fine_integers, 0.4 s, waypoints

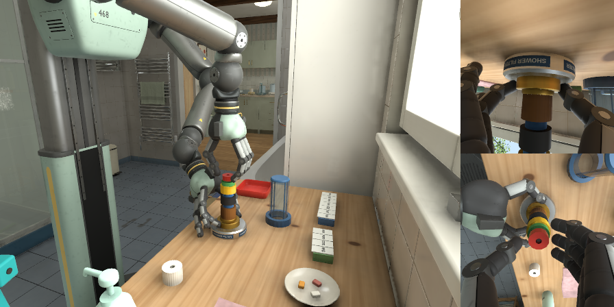R 516 -90 163, 0 0 -100, 100 -1 0, 39, tips 0 -29 145, 23 26 146, 0 27 147, -23 26 146. L 511 -88 35, 70 -34 -62, 43 90 0, 52, tips 0 37 144, 23 -78 145, 0 -33 146, -23 -78 145. Base. Camera 773 -702 385, -36 90 -25, 93 38 0
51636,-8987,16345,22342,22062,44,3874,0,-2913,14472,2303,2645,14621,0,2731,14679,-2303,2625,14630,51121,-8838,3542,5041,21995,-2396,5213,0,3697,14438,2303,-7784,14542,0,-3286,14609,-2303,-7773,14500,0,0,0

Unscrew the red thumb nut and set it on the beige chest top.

51750,-9007,16161,22312,22092,41,2373,0,-2047,14471,2303,1883,14621,0,2083,14679,-2303,2125,14631,51037,-8745,3242,5066,22030,-2379,3743,0,513,13446,2303,-7774,14549,0,1314,12606,-2303,-7783,14492,11,7,4
